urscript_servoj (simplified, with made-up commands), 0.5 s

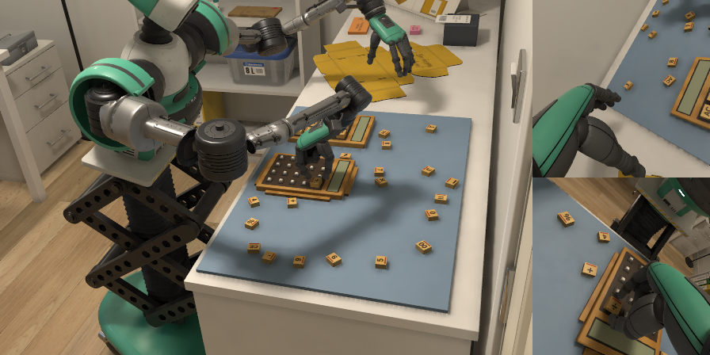R joints 99 22 -87 81 114 -106 -116, 468 -50 58, 9 0 -100, -100 1 -9, 15, tips 14 27 124, 15 68 125, 7 44 67, -10 42 59, -22 40 54. L joints 50 60 -8 94 80 -88 -22, 554 385 142, -2 0 -100, -83 56 1, 96, tips 15 12 123, 21 -106 124, 4 -106 125, -12 -107 122, -28 -104 102. Torso joints 156. Base. Camera 803 -1206 844, -31 78 -55, 95 31 -9
right: servoj([1.7344, 0.3814, -1.5243, 1.4147, 1.9843, -1.8415, -2.0306])
right: rq_move(216)
right: set_thumb([0.014, 0.027, 0.124])
right: set_index([0.015, 0.068, 0.125])
right: set_middle([0.007, 0.044, 0.067])
right: set_ring([-0.010, 0.042, 0.059])
right: set_little([-0.022, 0.040, 0.054])
left: servoj([0.8784, 1.0472, -0.1414, 1.6342, 1.3943, -1.5317, -0.3791])
left: rq_move(0)
left: set_thumb([0.015, 0.012, 0.123])
left: set_index([0.021, -0.106, 0.124])
left: set_middle([0.004, -0.106, 0.125])
left: set_ring([-0.012, -0.107, 0.122])
left: set_little([-0.028, -0.104, 0.102])
set_torso([0.156])
set_base([0.000, 0.000, 0.0000])

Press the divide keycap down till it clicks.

right: servoj([1.7483, 0.3830, -1.5240, 1.4206, 1.9169, -1.8102, -2.0490])
right: rq_move(214)
right: set_thumb([0.015, 0.027, 0.124])
right: set_index([0.015, 0.067, 0.125])
right: set_middle([0.006, 0.045, 0.072])
right: set_ring([-0.010, 0.041, 0.064])
right: set_little([-0.021, 0.039, 0.059])
set_base([0.000, 0.000, 0.0001])
